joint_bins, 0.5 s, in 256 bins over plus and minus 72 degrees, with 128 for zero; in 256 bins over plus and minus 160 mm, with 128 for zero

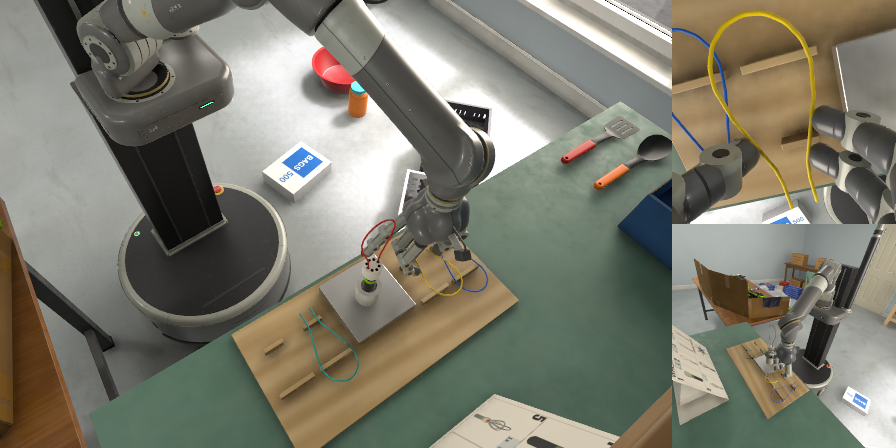R joints -29 52 -13 69 -6 70 108, 697 259 83, 0 2 -100, -38 -92 -1, 36, tips 0 -31 175, 30 28 178, 0 29 178, -30 109 169. Torso joints 733. Base. Camera 930 -173 841, -43 36 -83, 62 78 2

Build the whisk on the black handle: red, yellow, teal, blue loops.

139 103 138 140 140 133 107 36 128 128 128 128 128 128 128 128 128 128 121 132 128 128 128 128
